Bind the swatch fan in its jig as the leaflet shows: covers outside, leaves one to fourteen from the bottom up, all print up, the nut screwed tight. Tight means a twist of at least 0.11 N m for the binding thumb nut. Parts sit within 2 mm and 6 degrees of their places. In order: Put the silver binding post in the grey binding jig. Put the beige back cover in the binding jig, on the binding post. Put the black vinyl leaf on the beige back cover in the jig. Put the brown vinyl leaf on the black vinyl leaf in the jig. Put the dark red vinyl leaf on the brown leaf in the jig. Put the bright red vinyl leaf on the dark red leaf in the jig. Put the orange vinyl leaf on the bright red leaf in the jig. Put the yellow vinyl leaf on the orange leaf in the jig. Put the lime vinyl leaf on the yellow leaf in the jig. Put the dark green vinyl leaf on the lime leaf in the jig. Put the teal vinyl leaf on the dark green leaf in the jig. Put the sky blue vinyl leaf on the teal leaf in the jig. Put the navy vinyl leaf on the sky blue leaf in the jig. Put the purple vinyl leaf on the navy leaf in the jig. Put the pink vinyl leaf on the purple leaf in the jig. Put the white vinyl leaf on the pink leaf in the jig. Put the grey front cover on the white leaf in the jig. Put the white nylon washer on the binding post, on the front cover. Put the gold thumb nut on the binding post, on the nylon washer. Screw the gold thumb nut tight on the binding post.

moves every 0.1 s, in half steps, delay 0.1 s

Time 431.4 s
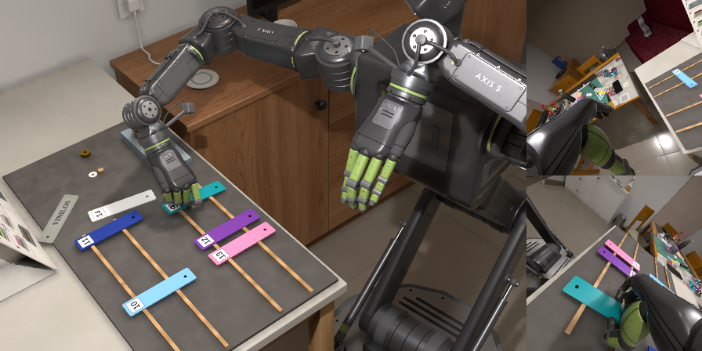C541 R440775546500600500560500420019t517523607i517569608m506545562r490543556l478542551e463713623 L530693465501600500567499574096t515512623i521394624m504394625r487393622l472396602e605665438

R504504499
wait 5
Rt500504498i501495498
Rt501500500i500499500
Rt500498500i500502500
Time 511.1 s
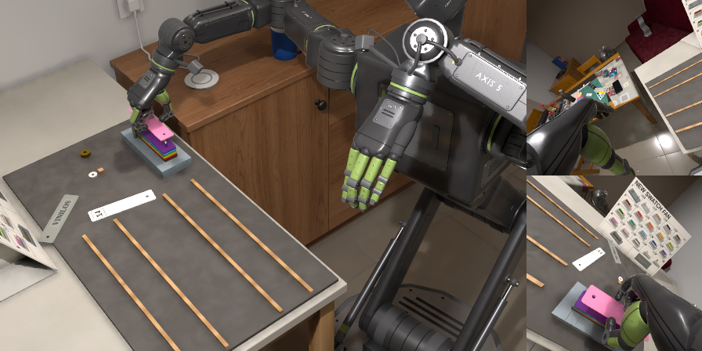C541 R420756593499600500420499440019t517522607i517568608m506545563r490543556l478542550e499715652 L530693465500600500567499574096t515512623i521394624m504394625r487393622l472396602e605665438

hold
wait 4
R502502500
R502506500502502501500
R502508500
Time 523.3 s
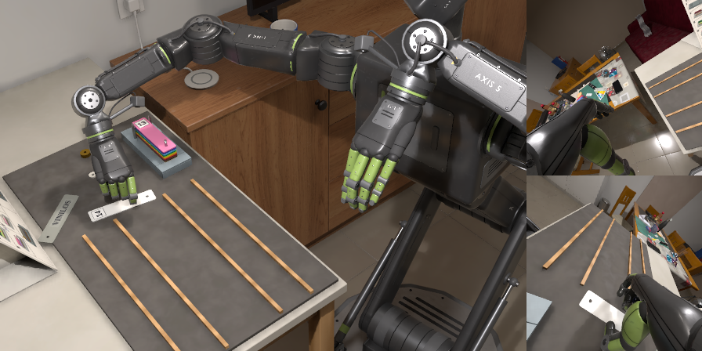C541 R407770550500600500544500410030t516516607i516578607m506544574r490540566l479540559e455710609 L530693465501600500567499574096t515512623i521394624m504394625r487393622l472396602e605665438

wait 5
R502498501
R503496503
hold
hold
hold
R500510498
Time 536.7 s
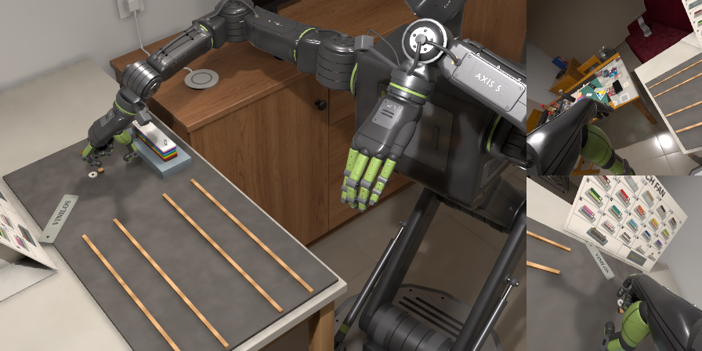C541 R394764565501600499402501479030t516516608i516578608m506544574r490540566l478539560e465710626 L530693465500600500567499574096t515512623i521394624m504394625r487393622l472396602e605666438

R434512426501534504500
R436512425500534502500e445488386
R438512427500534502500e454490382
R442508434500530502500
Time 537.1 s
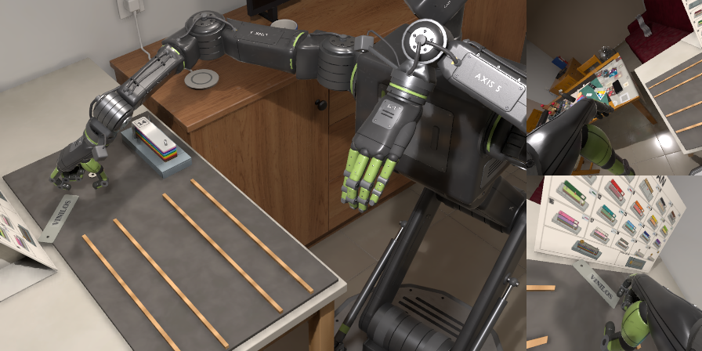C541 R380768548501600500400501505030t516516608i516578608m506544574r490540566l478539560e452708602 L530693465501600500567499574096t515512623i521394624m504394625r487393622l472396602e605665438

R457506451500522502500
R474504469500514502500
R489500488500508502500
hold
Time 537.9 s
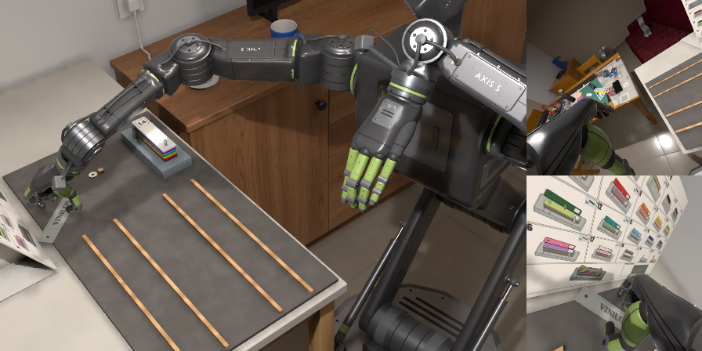C541 R370770539500600500402500520030t516516608i516578608m506544574r490540566l478539560e449709588 L530693465501600500567499574096t515512623i521394624m504394625r487393622l472396602e605665438

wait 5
R502496501
hold
hold
hold
R501508498
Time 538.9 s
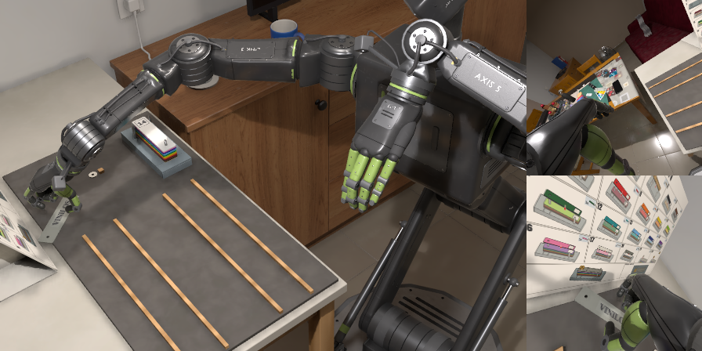C541 R370770539500600500402500520030t516516608i516578608m506544574r490540566l478539560e449709588 L530693465501600500567499574096t515512623i521394624m504394625r487393622l472396602e605665438

R499520496500502502500
R499530494
R499532496
R500522498
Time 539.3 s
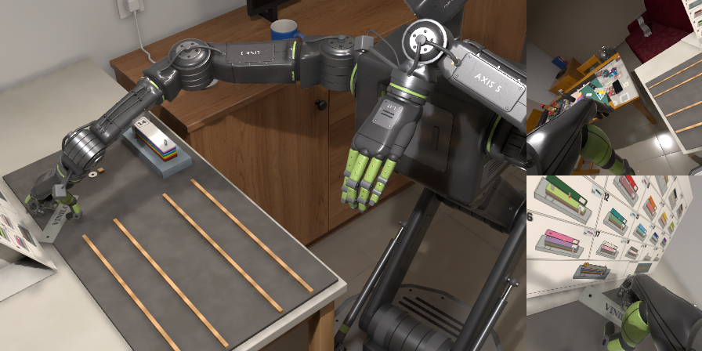C541 R370776538500600500402500521030t516516608i516578608m506544574r490540566l478539560e449712585 L530693465501600500567499574096t515512623i521394624m504394625r487393622l472396602e605665438

R502512500
hold
hold
Rt500499500
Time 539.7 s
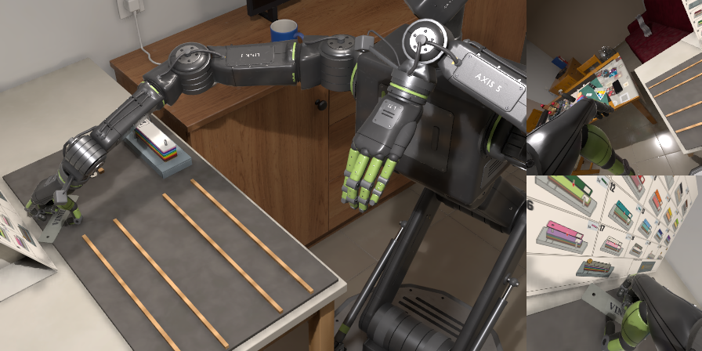C541 R369778538500600500402500521030t516516607i516578608m506544574r490540566l478539560e449713584 L530693465501600500567499574096t515512623i521394624m504394625r487393622l472396602e605665438

R502500501
Rt500505499i500495500
hold
Ri501495500
Rt501503500i501495500
Rt501502500i501495500
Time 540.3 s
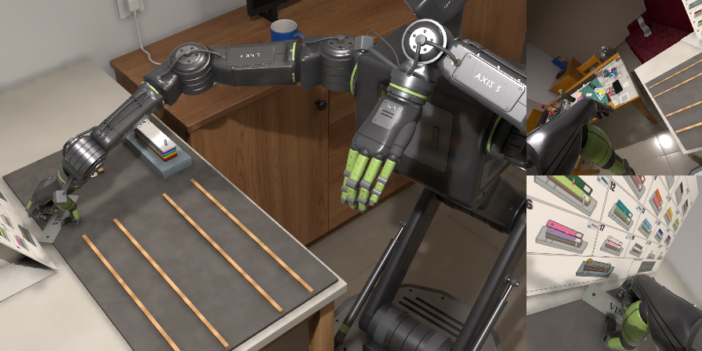C541 R369778538499600500402499521022t516521606i517573608m506544574r490540566l478539560e449713584 L530693465501600500567499574096t515512623i521394624m504394625r487393622l472396602e605665438

Ri501495500
Rt500502500i500495500
Rt500503500i500495500
Rt500499500i500499500
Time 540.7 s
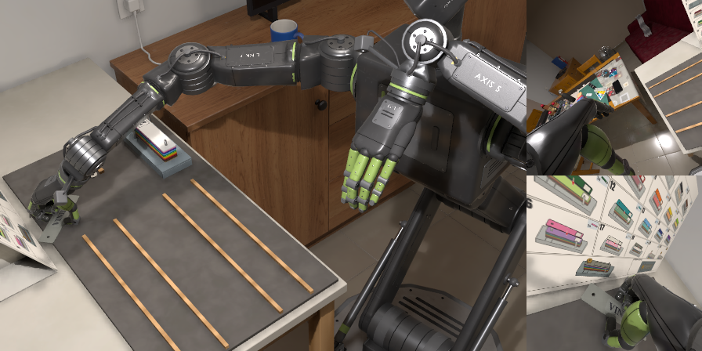C541 R369778538499600500402499521019t517522607i517569608m506544574r490540566l478539560e449713584 L530693465501600500567499574096t515512623i521394624m504394625r487393622l472396602e605665438

Rt500502499i500497499m500500499r500500499l500500499
Rt500504499i501495498m500500497r500500497l501500497
Rt500506498i501494498
Rm500500497r500500497l501501497
Rt500506498i501493498m500500497r500500497l501501497
Rm500500497
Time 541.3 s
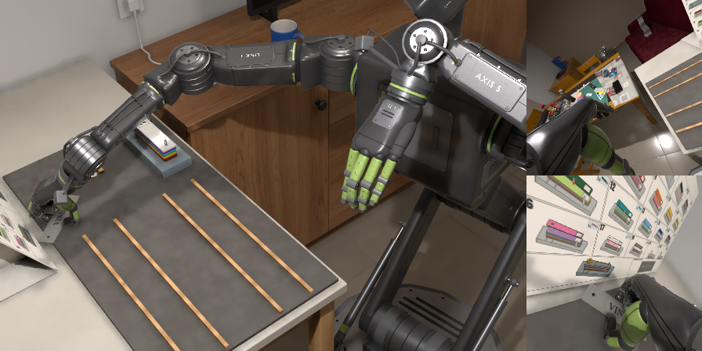C541 R369778538500600500402500521018t517523606i517569608m506544571r490540563l479539556e449713584 L530693465501600500567499574096t515512623i521394624m504394625r487393622l472396602e605665438

Rm500500497r500500497l500500498
Rm500500497r500500497l500500498
hold
Rm500500497r499501498l500501498
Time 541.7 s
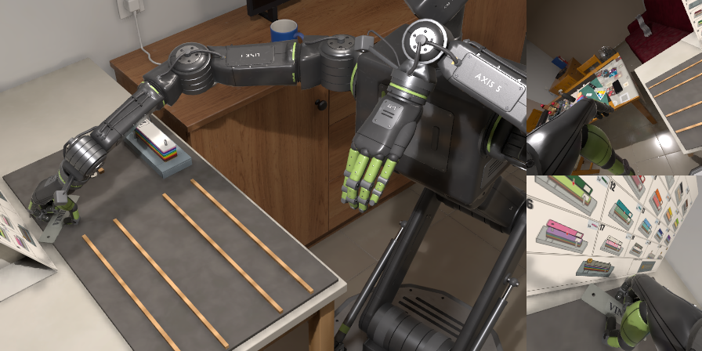C541 R369778538500600500402500521018t517523607i517569608m506544567r491540559l479540554e449713584 L530693465501600500567499574096t515512623i521394624m504394625r487393622l472396602e605665438

hold
Rm500500497r500501498
hold
R502494500m500501498r500501499l500501499
R502486501
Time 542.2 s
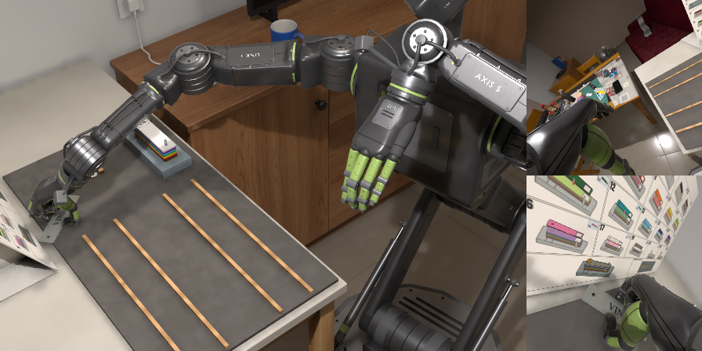C541 R369778538500600500402500521019t517523607i517569608m506544563r490541557l479541552e449713584 L530693465501600500567499574096t515512623i521394624m504394625r487393622l472396602e605665438

R510472508500496500500
R519458518500492498500r500502499
R534452537500484498500
R549452554500478500500e522478597 L504498501
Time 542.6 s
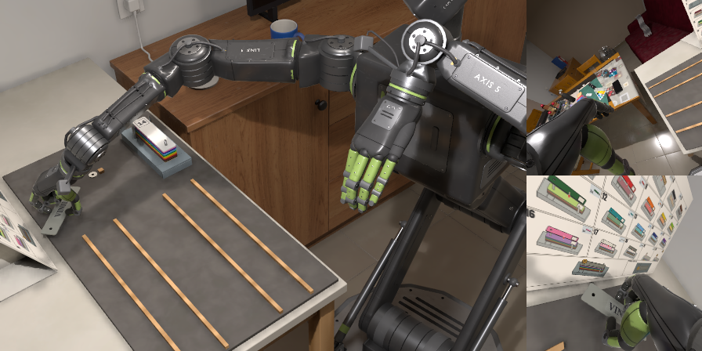C541 R373771542500600500401500514019t517523607i517569608m506545563r490543556l478542551e450710594 L530693465501600501567499574096t515512623i521394624m504394625r487393622l472396602e605665438

R557454564498472500500e532484610
R564458566500470498500
R565464568500470498500
R565468570500468498500
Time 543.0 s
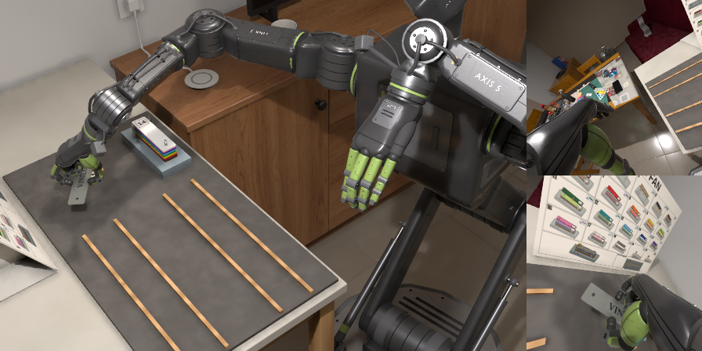C541 R386762556500600500400500493019t517523607i517569608m506545563r490543556l478542551e459708618 L530693465501600500567499574096t515512623i521394624m504394625r487393622l472396602e605666438

R568474574500466498500
R568478574500466498500
R568482574501466498500
R568482574501468498500
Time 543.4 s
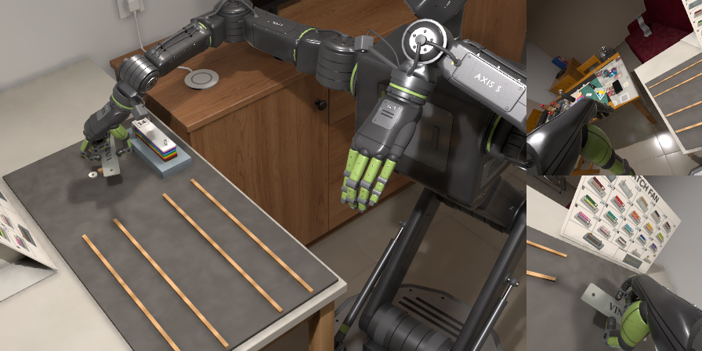C541 R399758570500600500404500471019t517523607i517569608m506545563r490543556l478542551e470712633 L530693465501600501567499574096t515512623i521394624m504394625r487393622l472396602e605666438

R568482574500468498500e582528562
R568484572500466498500e584532555
R562490565500470498500e574528541
R551494555500474498500e561524528
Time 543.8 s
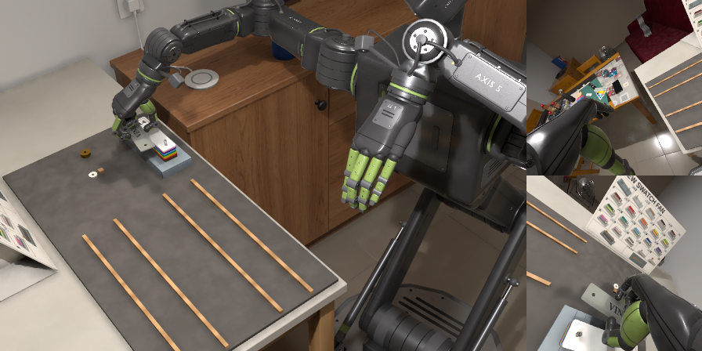C541 R415755587500600500415500447019t517523607i517569608m506545563r490543556l478542551e492719649 L530693465500600500567499574096t515512623i521394624m504394625r487393622l472396602e605666438

R534498535500482498500e539514517
R517504516
R505502505
R502500500
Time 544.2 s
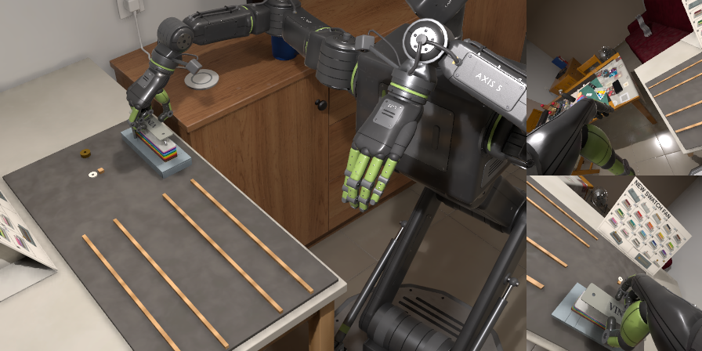C541 R419756592500600500420500441019t517523607i517569608m506545563r490543556l478542551e497721651 L530693465500600500567499574096t515512623i521394624m504394625r487393622l472396602e605666438

hold
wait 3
R500498498500498500500
hold
hold
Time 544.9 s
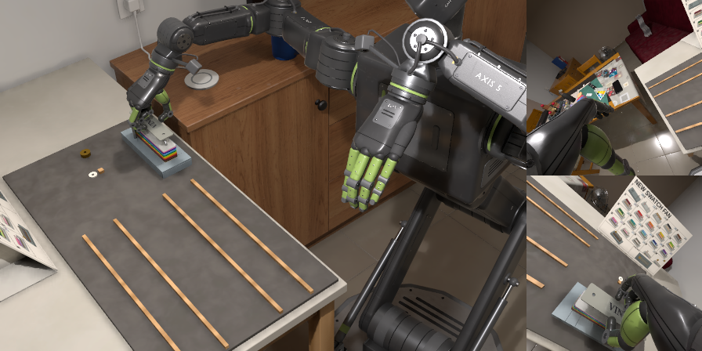C541 R419756592501600500420500440019t517523607i517569608m506545563r490543556l478542551e497721651 L530693465500600500567499574096t515512623i521394624m504394625r487393622l472396602e605666438

R501498498
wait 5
R502502501503500503500
R505508503505500505500
R505510503505500503500
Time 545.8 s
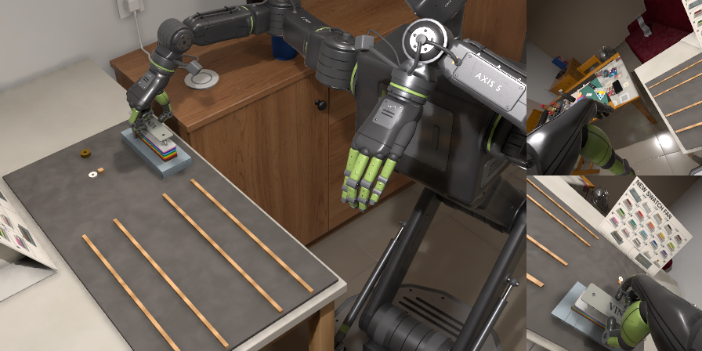C541 R419757593499600501420500440019t517523607i517569608m506545563r490543556l478542551e498721651 L530693465500600500567499574096t515512623i521394624m504394625r487393622l472396602e605666438

R502510500
R501508498
R502504500
R502500500
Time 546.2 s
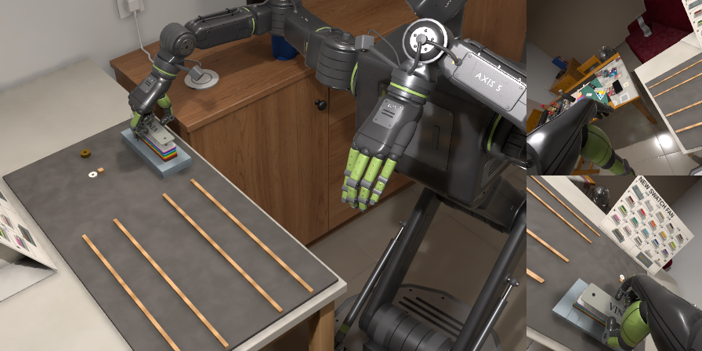C541 R420759593499600502420500440019t517523607i517569608m506545563r490543556l478542551e498720651 L530693465500600500567499574096t515512623i521394624m504394625r487393622l472396602e605666438

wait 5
R500498498
hold
R501502498
R501506498
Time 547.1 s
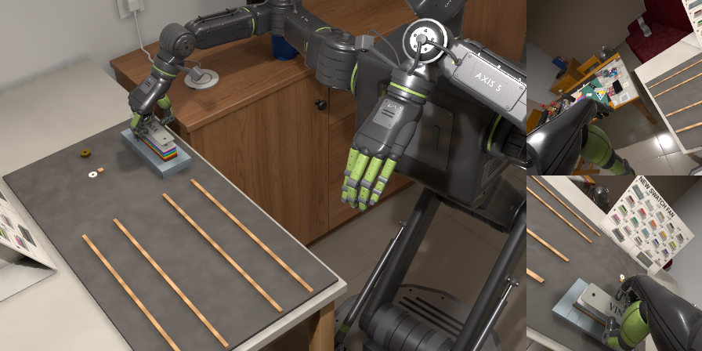C541 R419759593499600502420500440019t517523607i517569608m506545563r490543556l478542551e498720651 L530693465500600500567499574096t515512623i521394624m504394625r487393622l472396602e605666438

R501510498
R502510500
R502506500
R501502498
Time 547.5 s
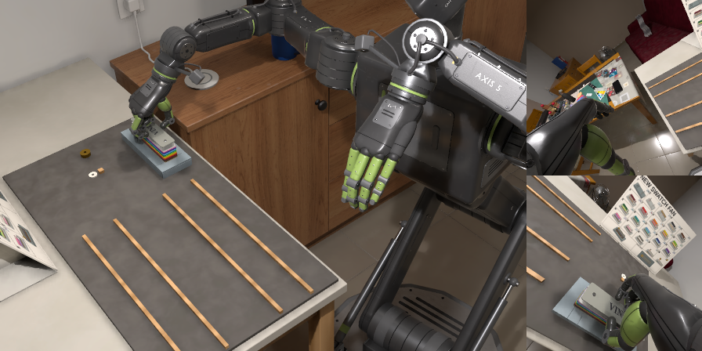C541 R420762593499600502420500440019t517523607i517569608m506545563r490543556l478542551e499720652 L530693465500600500567499574096t515512623i521394624m504394625r487393622l472396602e605666438

R500500498
R500502500
R502504500
R501504498500498500500
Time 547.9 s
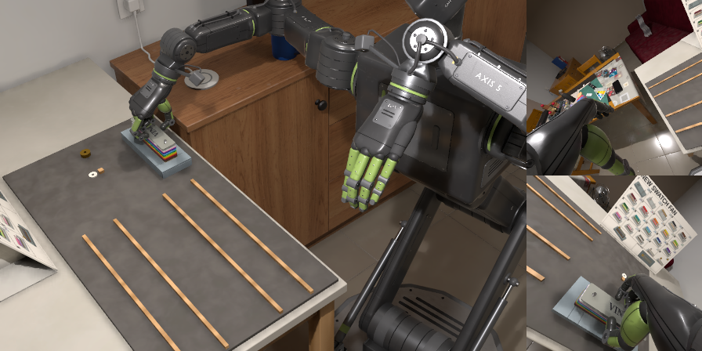C541 R419763593499600502420500440019t517523607i517569608m506545563r490543556l478542551e499720652 L530693465500600500567499574096t515512623i521394624m504394625r487393622l472396602e605666438

hold
hold
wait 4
Rt500503499i501496498
Rt501500500i500499500
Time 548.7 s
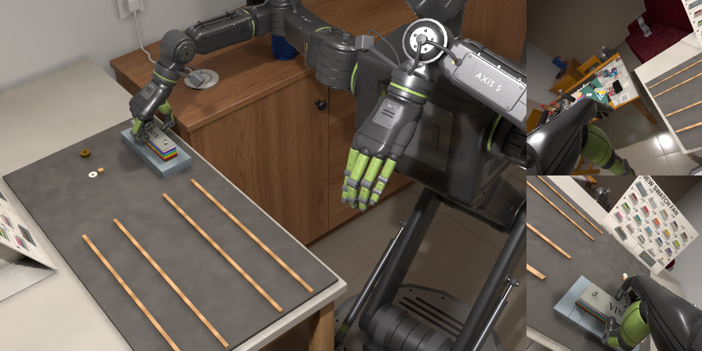C541 R419763593499600502421500439019t517523607i517569608m506545563r490543556l478542551e499720651 L530693465500600500567499574096t515512623i521394624m504394625r487393622l472396602e605666438

Rt500498500i500502500
Rt499495501i499505500
Rt498492501i499509500m500499503r500499502l500499501
Rt499494500m500499506r500496504l500499503
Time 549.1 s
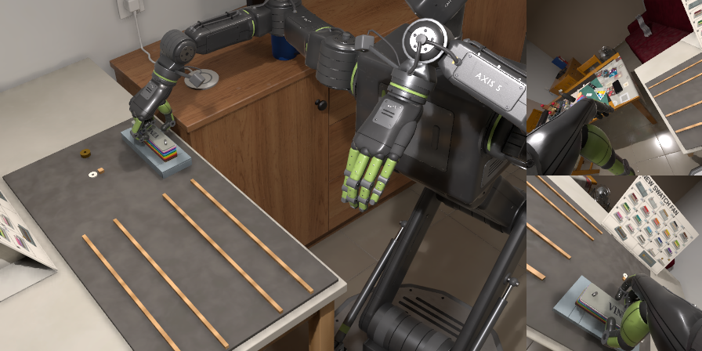C541 R419763593499600502421500439024t517520607i517572608m506545563r490543556l478542551e499720651 L530693465500600500567499574096t515512623i521394624m504394625r487393622l472396602e605666438

Rm500500507r500499505l500499503
Rm500500506r500499503l501498506
Rm500500506r499501505l500500503
Rl500500503
